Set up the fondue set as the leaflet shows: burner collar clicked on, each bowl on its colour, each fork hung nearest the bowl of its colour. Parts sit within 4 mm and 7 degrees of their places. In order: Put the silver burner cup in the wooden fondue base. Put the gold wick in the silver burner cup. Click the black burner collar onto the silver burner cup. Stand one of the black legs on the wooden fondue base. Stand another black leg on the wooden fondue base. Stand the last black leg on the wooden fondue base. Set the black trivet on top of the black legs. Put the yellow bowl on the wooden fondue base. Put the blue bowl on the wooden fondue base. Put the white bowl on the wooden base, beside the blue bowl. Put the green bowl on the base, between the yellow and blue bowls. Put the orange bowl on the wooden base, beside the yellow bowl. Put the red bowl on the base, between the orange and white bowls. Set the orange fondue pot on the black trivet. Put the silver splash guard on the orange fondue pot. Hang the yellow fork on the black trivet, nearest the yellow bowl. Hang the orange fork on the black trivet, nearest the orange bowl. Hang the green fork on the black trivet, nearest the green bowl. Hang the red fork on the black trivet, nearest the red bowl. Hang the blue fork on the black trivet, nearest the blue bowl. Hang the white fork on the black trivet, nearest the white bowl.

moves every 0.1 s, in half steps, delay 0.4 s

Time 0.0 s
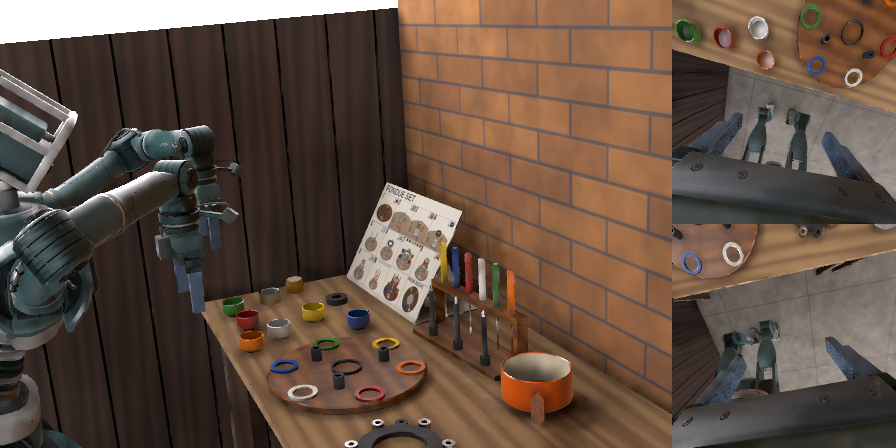C514 R427613593501600500538500407110e397566524 L421613683500600500537500407110e372569739

hold
B504499500
B514497499
B527494497
B540492495
B550489494
B557488494
B560487494
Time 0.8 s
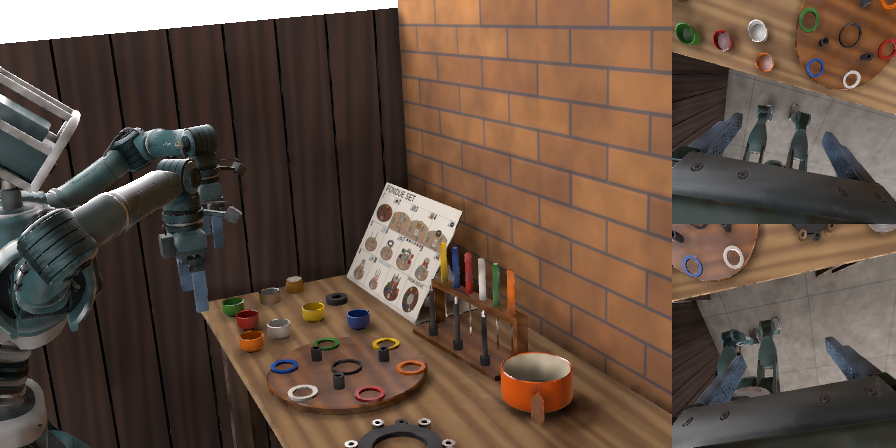C514 R432613594501600500537500407110e402566525 L427613684500600500537500407110e378569740

B560487493
B557487493
B550489494
B540492496
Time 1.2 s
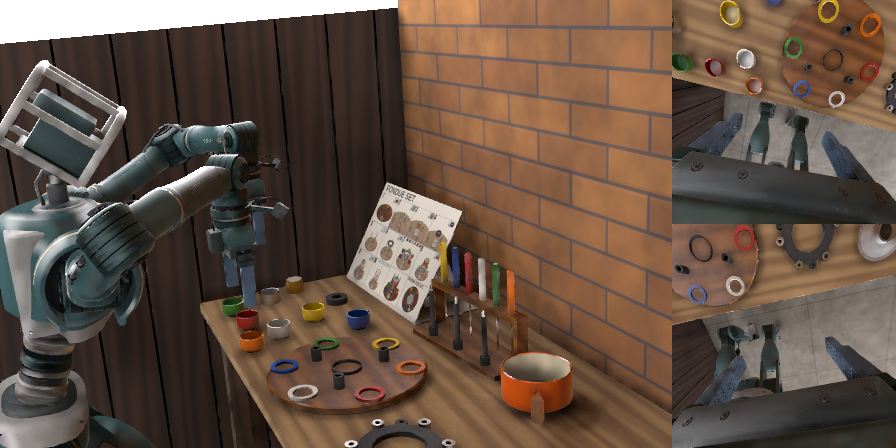C514 R455613596501600500536500407110e424566528 L452613686500600500535500406110e404569743

B529494497
B515497499
hold
hold
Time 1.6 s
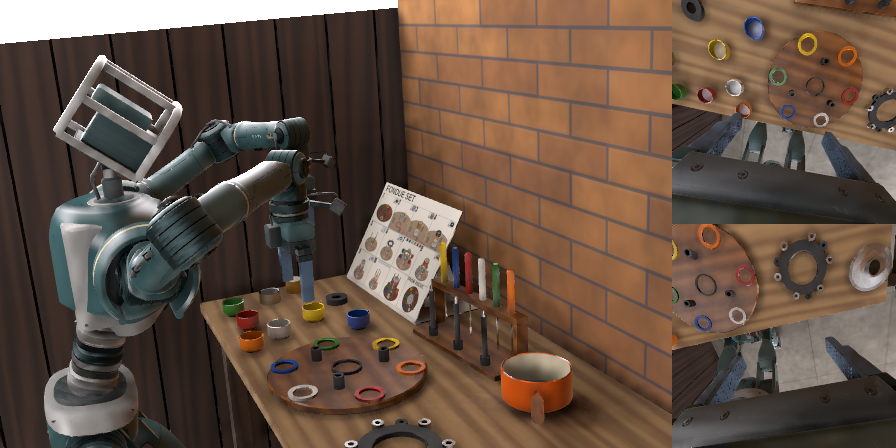C514 R477613598501600500534500406110e444566530 L475614688500600500534500406110e428569746

hold
hold
hold
hold
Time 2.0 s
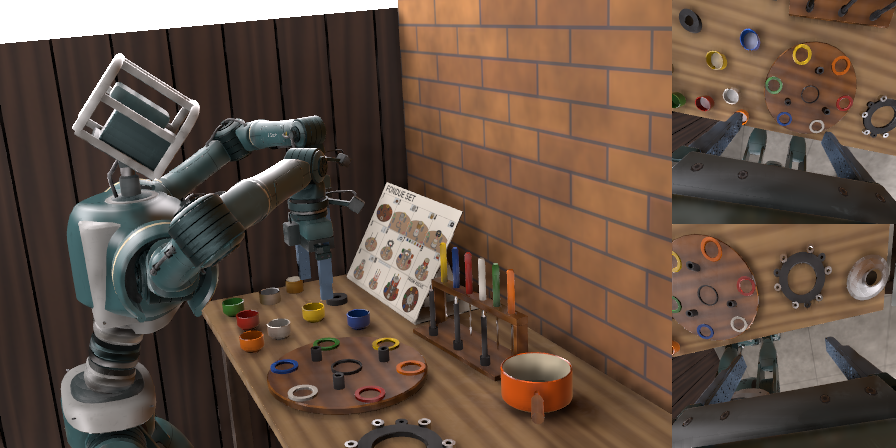C514 R480613598501600500534500406110e448565530 L479613688500600500534500406110e432569746

hold
L493510516500498500466
L486520536500494500500
L475534561500490500500
L468542577500488500500
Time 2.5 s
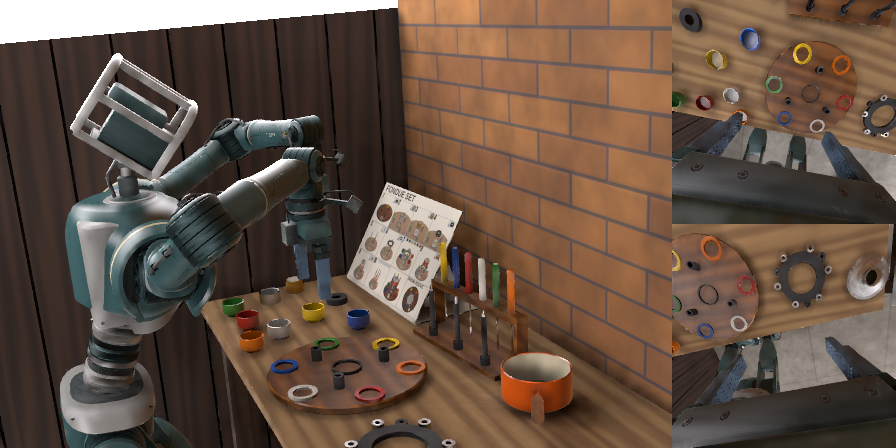C514 R480613598501600500534500406110e448565530 L479613688500600500534500406110e432569746

L466546586500488500500
L466548586500488500500e435530558
L466546584500488500500e433526550
L466546584500486502500
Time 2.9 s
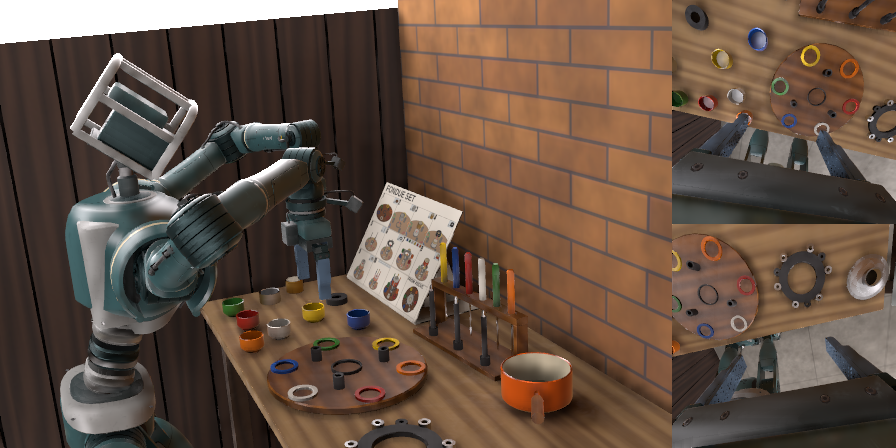C514 R481613598501600500534500406110e448566530 L475619698500600500538500408086e424574756

L464548586500486502500
L466548588500486500500
L466546586502488500500
L466546584502488500500
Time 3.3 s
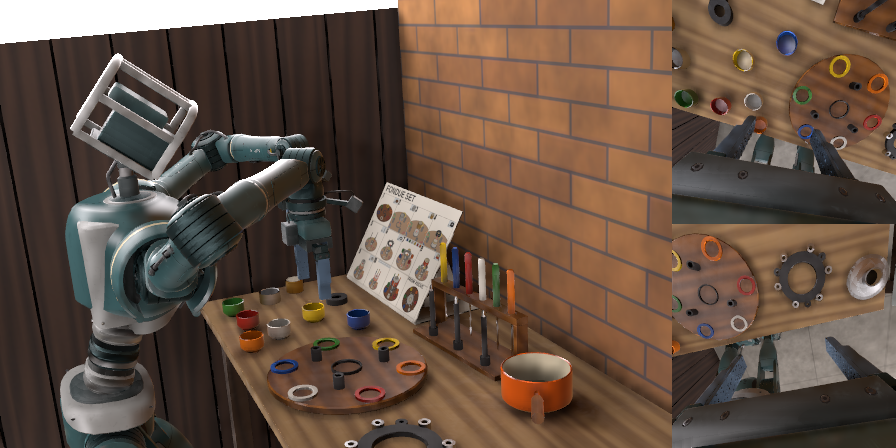C514 R481613598501600500534500406110e448566530 L468629716501600500547500412076e410581768

L466546584500488502500
L464548586500486502500
L466546586500486500500
L466546586502486500500e440520505
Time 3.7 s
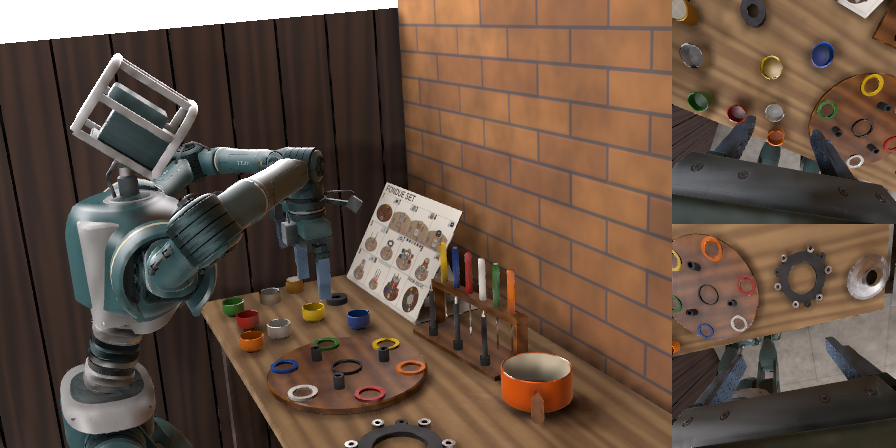C514 R481613598501600500534500406110e448566530 L460639735500600500555500417076e394589775

L466546586502488500500e445518502
L466546586500488500500e447516500
L464548586500488500500
L466546586502486500500
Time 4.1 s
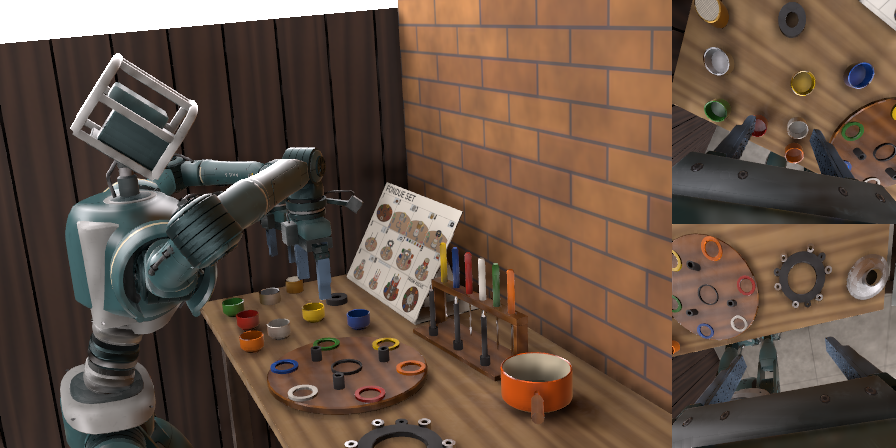C514 R481613598501600500534500406110e448565530 L453649753500600499564499423076e380595777

L466546584502486500500
L467546581500488500500
L472548568500490500500
L480548550502492500500
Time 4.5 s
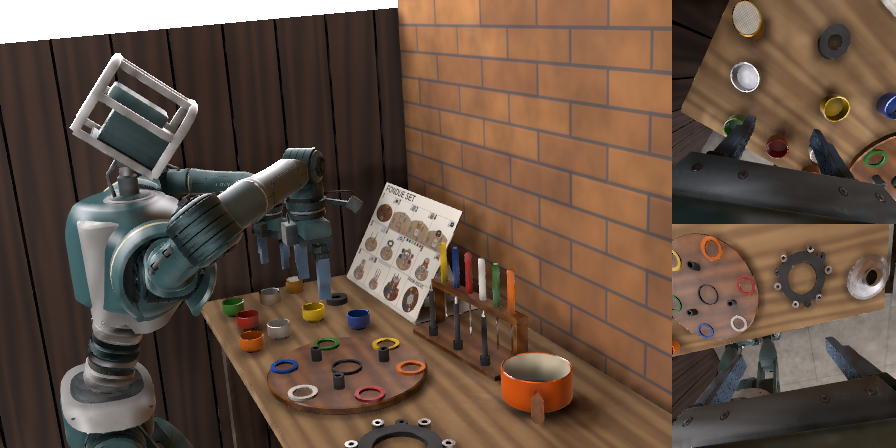C514 R481613598501600500534500406110e448565530 L445659772500600500570500429076e369599777

L489540525
L497528507
L500516500
L500508500
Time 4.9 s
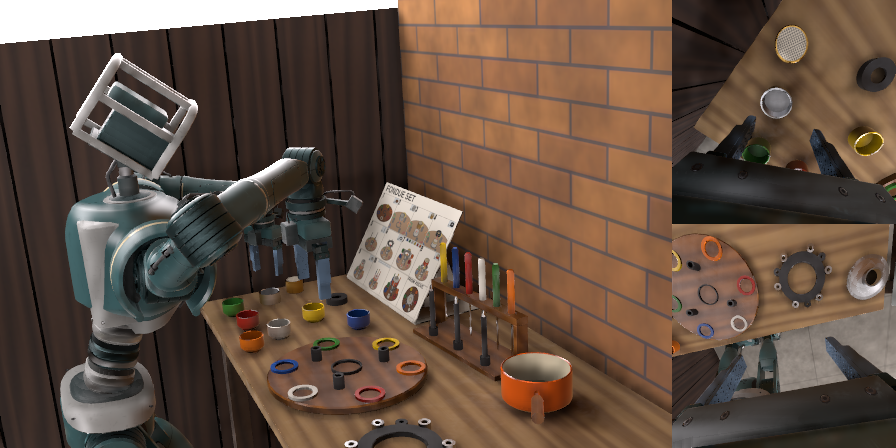C514 R481613598501600500534500406110e448565530 L439670788500600499576500435076e366601777

hold
hold
hold
hold
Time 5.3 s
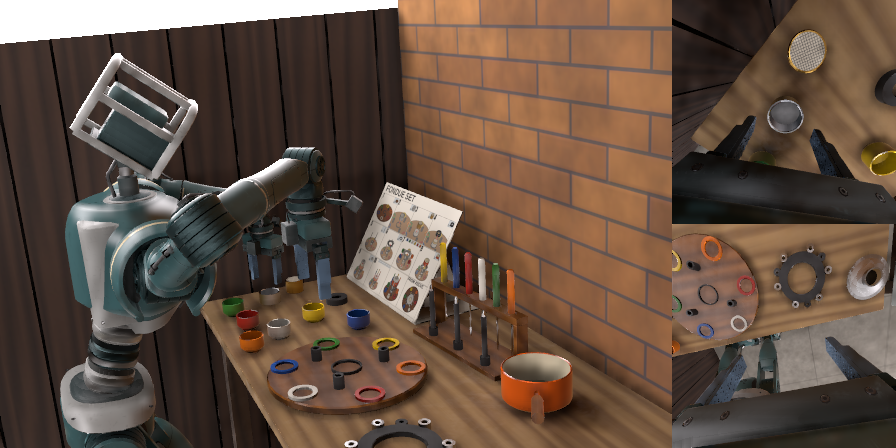C514 R481613598501600500534500406110e448565530 L438675790500600500577500436076e366602777

hold
L504512499
L506528501498500502500
L504542501
L502546500
L500534500
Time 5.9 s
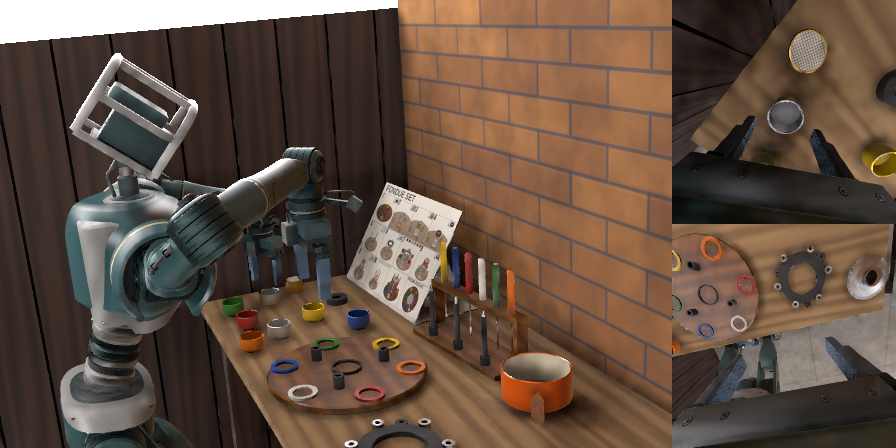C514 R481613598501600500534500406110e448565530 L438676790501600500577500436076e367602777

L500520500500500498460
L500510500500500498460
L500504500500500500460
L500502500500500500460
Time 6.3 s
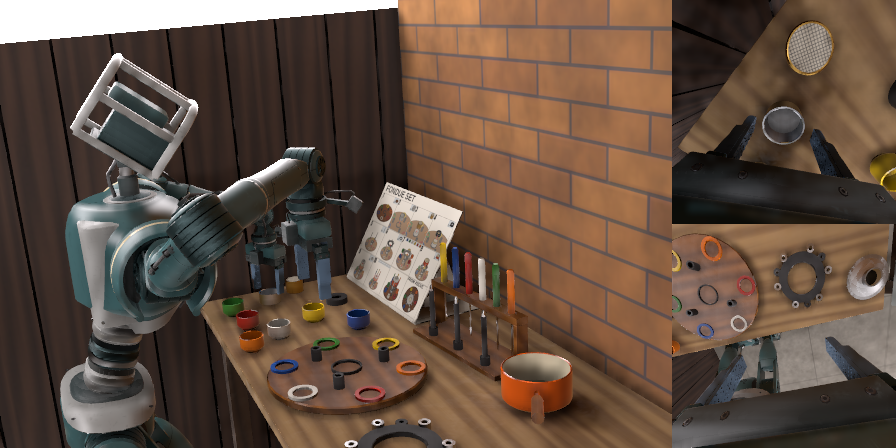C514 R481613598501600500534500406110e448565530 L439684790499600500577500436076e370603777

L500500500500500500460
L500500500500500500490
L500500500500500500490
L500500500500500500490
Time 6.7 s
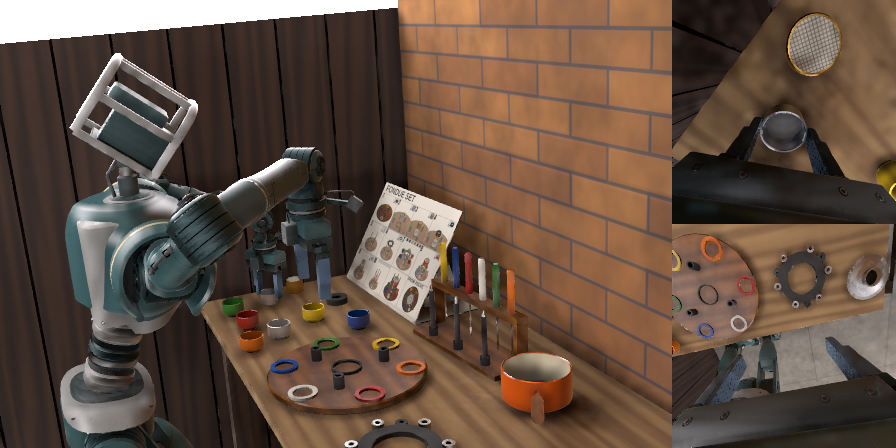C514 R481613598501600500534500406110e448565530 L439686790500600499577500436057e371603777

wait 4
L502478498
L504456491
L516452464500504500500
L528460434500508500500
Re500500502 L538470414500512500500e527488502
L540474405500512500500e540488503
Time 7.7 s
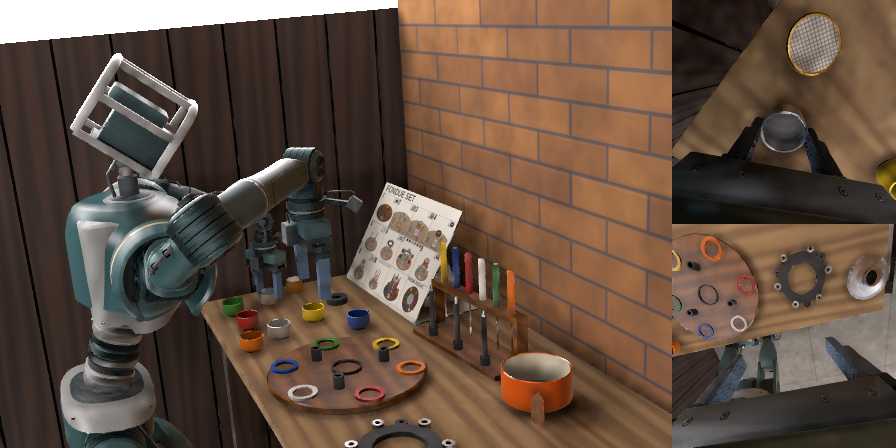C514 R481613598501600500534500406110e448565530 L439683790500600499577500436057e369603777

L541476401500512500500e548490502
L541480401500512500500e553490500
L541482401500512500500e561492499
L541486401498512500500e567492495
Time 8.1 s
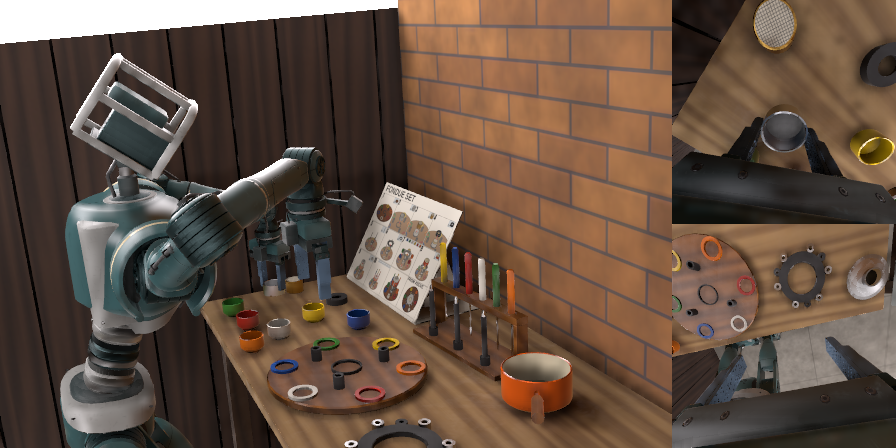C514 R481613598501600500534500406110e448565530 L446675775500600500573500431057e374601777

L541490401498512500500e577490489
L543494400500512500500
L543496398500512500500
L541498399500512498500
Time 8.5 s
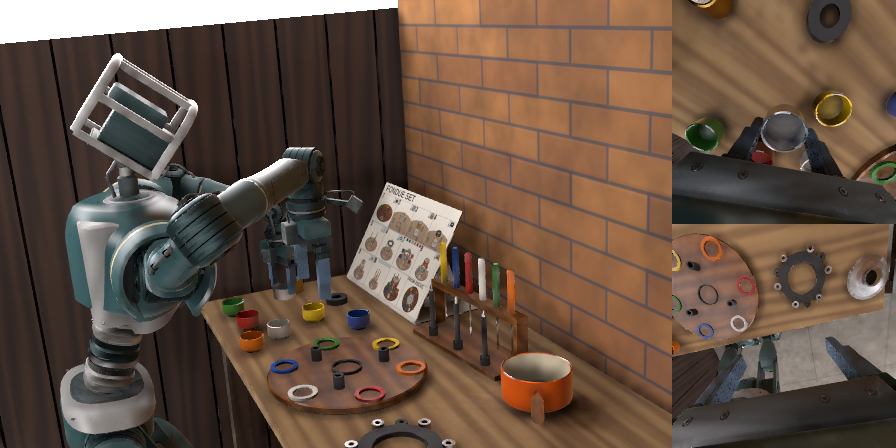C514 R481613598501600500534500406110e448565530 L454671753500600501566501425057e387599777

L541500399498514498500
L541500401498514500500
L541500401500512500500e589496449
L543500398500512498500e587494441
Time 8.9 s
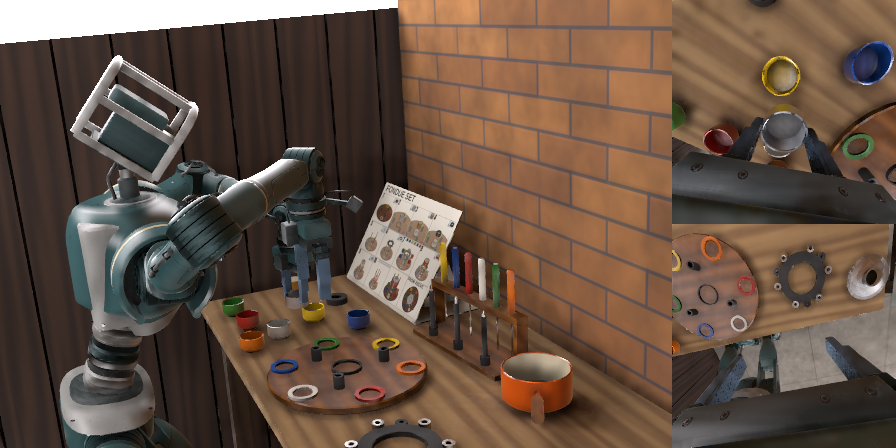C514 R481613598501600500534500406110e448566531 L463670731499600501559501420057e406598772

L543498400500512498500
L541500401500512500500
L543500398500512500500
L543500398500512498500
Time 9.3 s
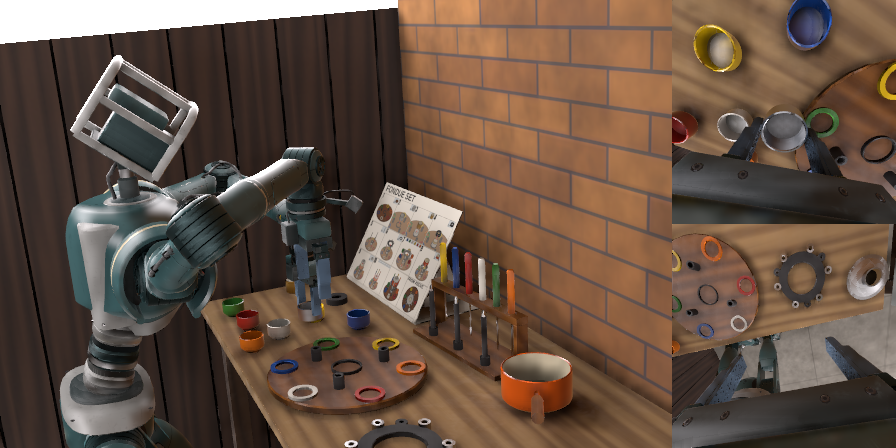C514 R481613598501600500534500406110e448566531 L472670710499600501551501414057e425597761

L541498401500512498500
L540500403498512498500
L534510416498510498500
L527520437500508498500
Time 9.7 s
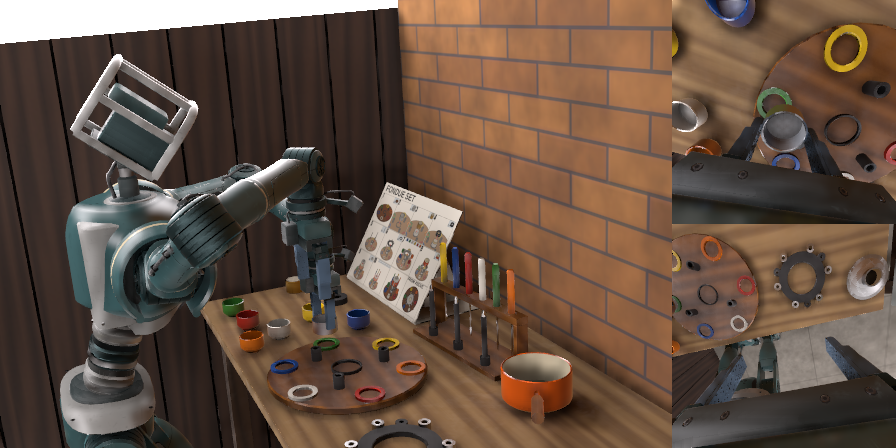C514 R481613598501600500534500406110e448566531 L481670688499600501543501410057e441599745

L515524466
L506524490
L500518502500500500500
hold
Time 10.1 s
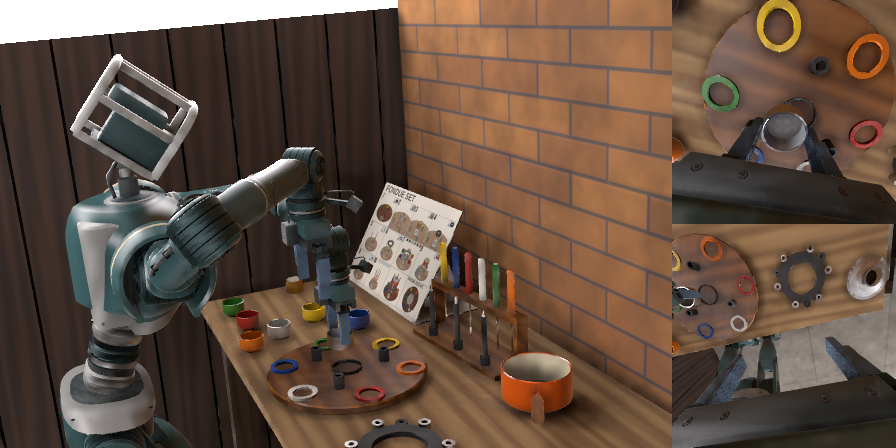C514 R481613598501600500534500406110e448566531 L489671668500600500536500407057e450602729

L500502500
hold
hold
hold
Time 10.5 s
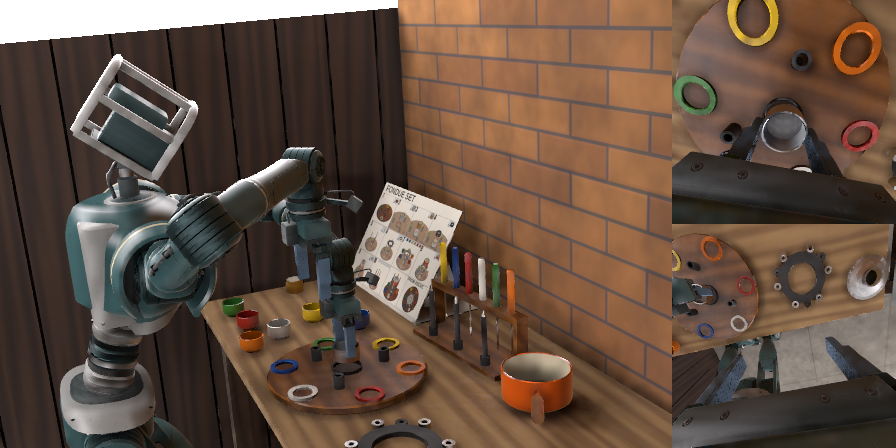C514 R481613598501600500534500406110e448566531 L490676666500600500535500406057e451604727

hold
L498508500
L498518500498500502500
L498522500
L498522500
L500516500
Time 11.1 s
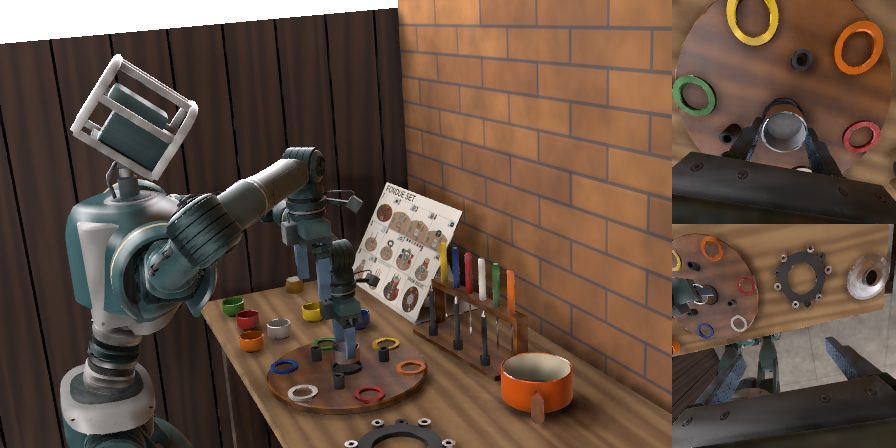C514 R481613598501600500534500406110e448566531 L490677666500600501535500406057e451604727

L500512500500500500515
hold
hold
hold
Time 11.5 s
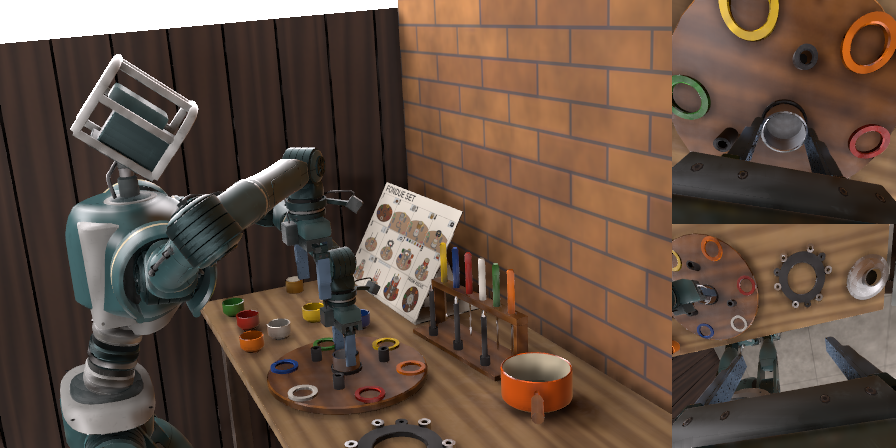C514 R481613598501600500534500406110e448566531 L490681666499600500535500406057e451607727

hold
hold
R511500493 L500480500
R528500486 L499460506500500500496
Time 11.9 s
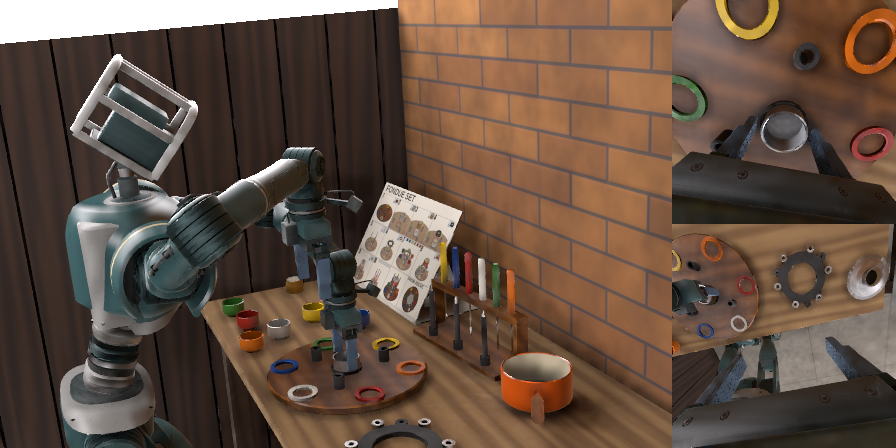C514 R481613598501600500534500406110e448566531 L490682666499600500535500406072e451607727

R546500477 L492454530500496500500
R559502472498500502500 L486462556500492500500
R552502476 L480478582500488500500
R535500484 L475492600500486500500e451482583
R517500492 L473496609500484500500e443484585
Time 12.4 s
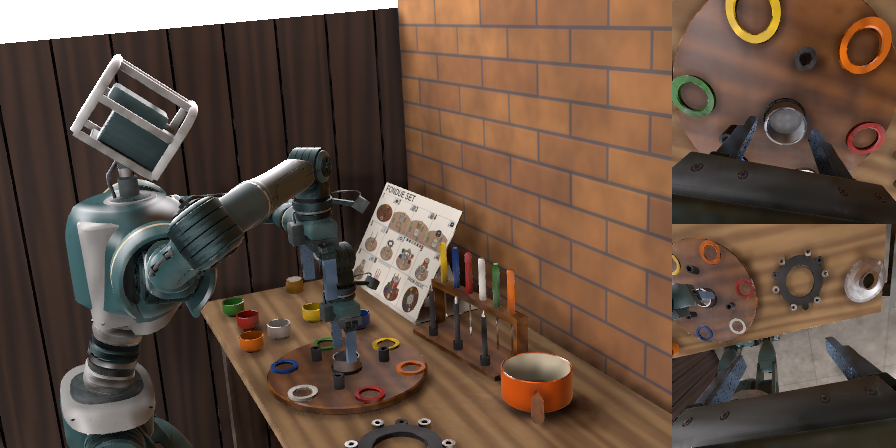C514 R486613595501600500534500406110e449567530 L489675668499600500536500407068e450604730

L473496607500484502500e438488580
L473498607500486502500
R500500500 L473498607500486502500
L473496609502484500500
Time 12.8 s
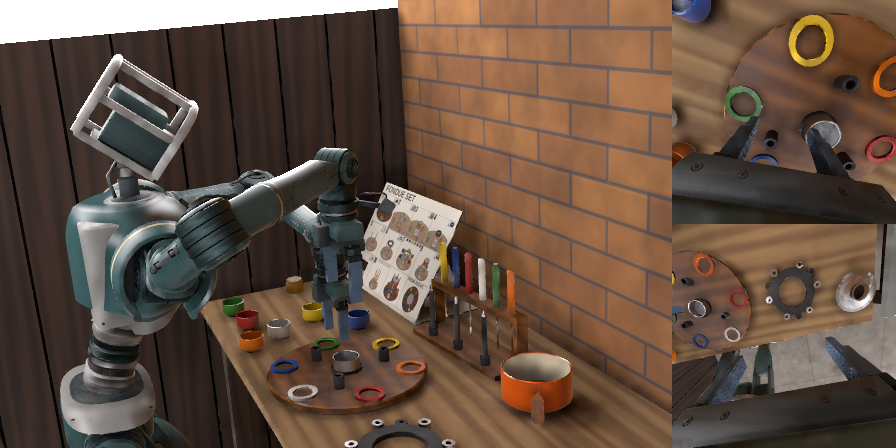C514 R494613592500600500534500406110e451567531 L484672688500600499545500411068e440600747

L473496609502484500500
L473496609500486500500
L475496608500486500500
L475496606500484500500e430496534
